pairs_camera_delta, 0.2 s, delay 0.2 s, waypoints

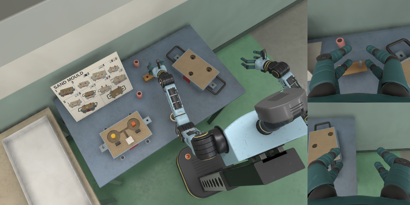R 569 -263 1421, -40 -43 81, 86 -47 18, 75, tips 19 -46 131, 19 46 131, -19 46 131, -19 -46 131. L 5 -235 1506, -31 -52 80, 93 -35 14, 30, tips 19 23 131, 19 -23 131, -19 -23 131, -19 23 131. Base. Camera 2324, 0 -35 -94

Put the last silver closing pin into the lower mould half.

R: position x=-1 y=+0 z=+0 rotation rx=-0.3 ry=+0.1 rz=-0.1 grip=+1 thumb thumb_x=+0 thumb_y=-1 thumb_z=+0 index index_x=+0 index_y=+0 index_z=+0 middle middle_x=+0 middle_y=+0 middle_z=-1 ring ring_x=+0 ring_y=+0 ring_z=+0 | L: position x=+4 y=-8 z=+11 rotation rx=+0.0 ry=+0.7 rz=+0.9 grip=-1 thumb thumb_x=+0 thumb_y=-1 thumb_z=+0 index index_x=+0 index_y=+0 index_z=+0 middle middle_x=+0 middle_y=+0 middle_z=+0 ring ring_x=+0 ring_y=+0 ring_z=+0 | base forward=+0 left=+0 turn_left=-0.1
